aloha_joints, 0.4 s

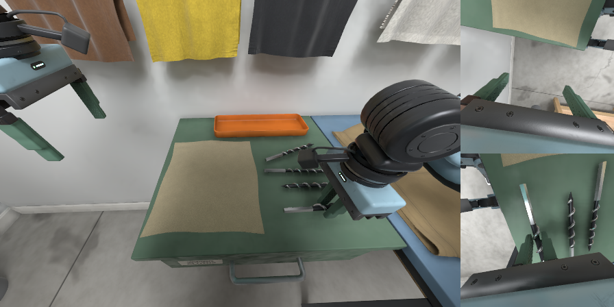R joints 129 52 -78 133 100 -99 -11, 389 -202 850, 1 -1 -100, 100 5 1, 18. L joints 153 54 -87 107 112 -108 -34, 470 278 985, 1 0 -100, -100 0 -1, 110. Torso joints 251. Base. Head 0 45. Camera 242 0 1153, 71 0 -71, 0 -100 0
[2.663, 0.946, -1.515, 1.864, 1.955, -1.879, -0.588, 1.00, 2.247, 0.910, -1.358, 2.327, 1.752, -1.736, -0.191, 0.17, 0.251, 0.000, 0.000, 0.000, -0.002, 0.786]

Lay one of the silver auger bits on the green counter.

[2.663, 0.947, -1.515, 1.864, 1.955, -1.879, -0.589, 1.00, 2.260, 0.776, -1.360, 2.249, 1.753, -1.746, -0.135, 0.00, 0.251, 0.000, 0.000, 0.000, -0.003, 0.783]
